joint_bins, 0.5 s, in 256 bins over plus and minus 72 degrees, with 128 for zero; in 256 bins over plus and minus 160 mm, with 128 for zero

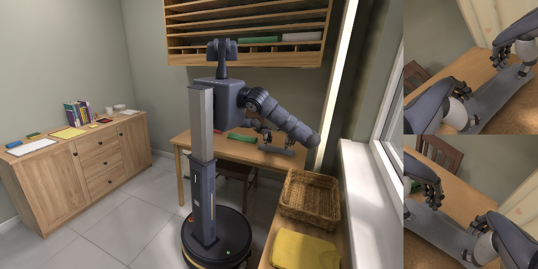R joints 33 49 -58 96 46 -34 26, 545 -191 108, 5 20 -98, 92 37 12, 36, tips 15 22 124, 21 73 125, 4 73 125, -13 74 122, -28 76 109. L joints 37 11 -75 92 -2 -74 84, 503 -67 107, 12 -18 -98, -99 -5 -11, 36, tips 15 -22 124, 21 -73 125, 4 -73 125, -13 -73 122, -28 -76 109. Torso joints 763. Base. Camera -808 -811 788, 60 70 -39, 75 -66 -3

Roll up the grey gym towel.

93 123 151 124 88 168 137 98 128 126 128 128 128 128 128 128 128 128 128 128 128 128 128 119 123 110 118 83 126 147 97 128 131 128 128 128 128 128 128 128 128 128 128 128 128 128 128 128 128 128
